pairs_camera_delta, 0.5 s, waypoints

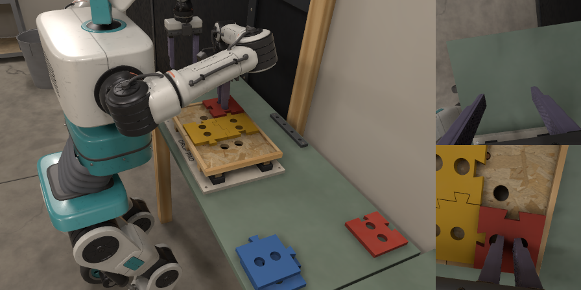R 18 -142 1236, -2 79 61, -40 -57 72, 17. L -131 -315 1361, -6 80 60, 91 -20 35, 80. Base. Camera 707, 5 -80 -60

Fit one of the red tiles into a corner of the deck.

R: position x=-1 y=+2 z=+0 rotation rx=-0.3 ry=-0.9 rz=+1.2 grip=-2 | L: position x=+0 y=+0 z=+0 rotation rx=+0.0 ry=+0.0 rz=+0.1 | base forward=+0 left=+0 turn_left=+0.0
